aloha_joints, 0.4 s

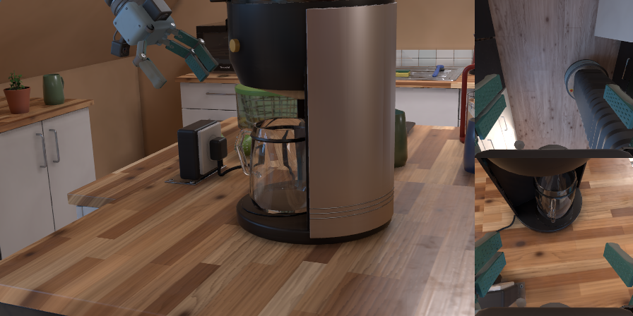R joints -9 141 119 -82 83 -51, 293 -490 211, -8 -65 -75, -99 12 0, 120. L joints 105 19 3 -5 -107 -20, 522 388 180, 0 0 -100, 0 -100 0, 120. Torso joints 477. Camera -640 -1006 356, 88 41 -25, 41 -91 -4
[1.841, 0.336, 0.046, -0.093, -1.873, -0.352, 1.00, -0.153, 2.467, 2.070, -1.425, 1.454, -0.883, 1.00, 0.477]

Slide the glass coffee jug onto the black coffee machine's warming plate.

done
